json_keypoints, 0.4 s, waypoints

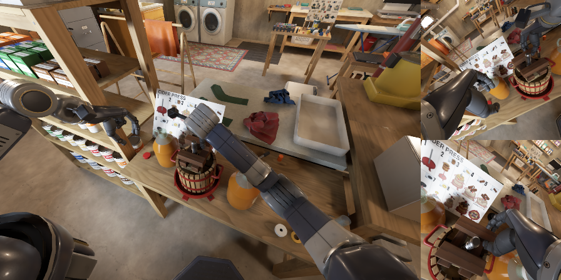R 518 76 1032, 0 14 -99, 96 -29 -4, 24, tips 16 27 124, 24 66 125, 7 66 125, -10 43 56, -22 42 51. L 440 316 1121, -2 -14 -99, -95 30 -3, 37, tips 15 -21 124, 24 -73 126, 6 -73 125, -10 -40 66, -21 -39 60. Base. Camera 112 11 1494, 67 8 -74, 12 -99 0
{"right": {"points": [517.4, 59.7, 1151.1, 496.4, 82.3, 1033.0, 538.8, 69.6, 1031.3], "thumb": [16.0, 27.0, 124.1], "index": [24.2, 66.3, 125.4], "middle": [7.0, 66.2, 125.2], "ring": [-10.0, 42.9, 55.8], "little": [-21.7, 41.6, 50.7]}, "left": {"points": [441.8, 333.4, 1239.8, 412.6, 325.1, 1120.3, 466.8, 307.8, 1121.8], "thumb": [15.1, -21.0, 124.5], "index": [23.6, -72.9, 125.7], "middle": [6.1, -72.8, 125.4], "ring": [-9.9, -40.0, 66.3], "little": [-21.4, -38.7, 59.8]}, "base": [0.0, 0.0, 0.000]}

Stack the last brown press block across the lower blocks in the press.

{"right": {"points": [505.9, 58.0, 1133.4, 496.9, 80.5, 1014.9, 525.2, 72.3, 1014.9], "thumb": [18.6, 53.0, 115.1], "index": [22.3, 52.8, 121.3], "middle": [6.0, 53.2, 120.2], "ring": [-10.4, 42.4, 55.8], "little": [-21.0, 41.0, 51.3]}, "left": {"points": [441.7, 333.4, 1239.9, 412.6, 325.2, 1120.3, 466.7, 307.9, 1121.9], "thumb": [15.0, -21.1, 124.4], "index": [23.6, -72.3, 125.7], "middle": [6.2, -72.1, 125.5], "ring": [-10.0, -40.1, 65.7], "little": [-21.2, -38.7, 59.9]}, "base": [0.1, 0.0, 0.000]}
